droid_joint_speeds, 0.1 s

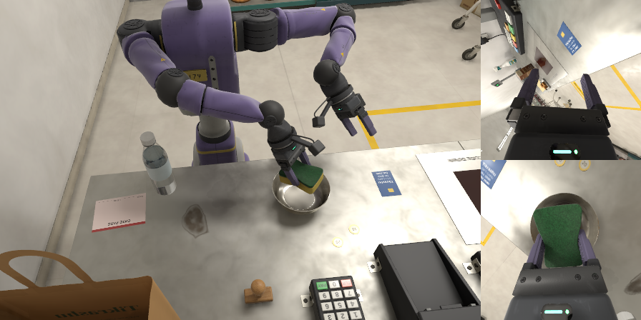R joints 96 -20 -105 60 -96 51 37, 377 226 112, 29 40 -87, 76 -65 -5, 51. L joints 102 109 -109 138 35 -75 -25, 282 402 141, 51 49 -71, -69 -26 -68, 68. Torso joints 391. Camera 869 67 766, -64 2 -76, 8 100 -5

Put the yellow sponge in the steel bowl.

[-0.18, -0.11, -0.08, -0.26, -0.03, -0.09, -0.13, 0.27, 0.00, 0.00, 0.00, -0.01, 0.00, 0.01, 0.00, 0.00, 0.000]
